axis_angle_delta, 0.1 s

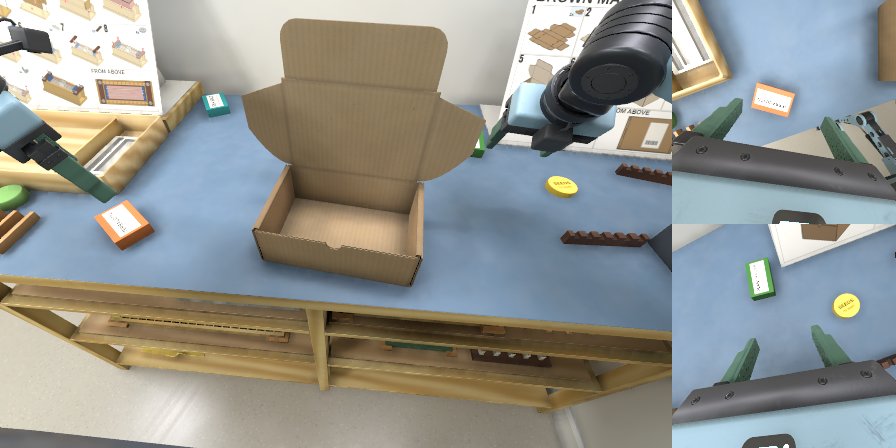R 640 -259 995, 54 -9 -83, -18 -98 -1, 74. L 490 381 1012, 20 -13 -97, -54 -84 0, 110. Base. Camera 205 7 1267, 66 5 -75, 8 -100 0

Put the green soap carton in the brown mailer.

right position: 6.0 0.9 0.0; rotation: -0.15 -0.92 -0.36 2.2; gripper: 8.1
left position: -0.3 2.1 0.0; rotation: 0.25 0.38 -0.89 2.9
base: 0.0 0.0 0.0
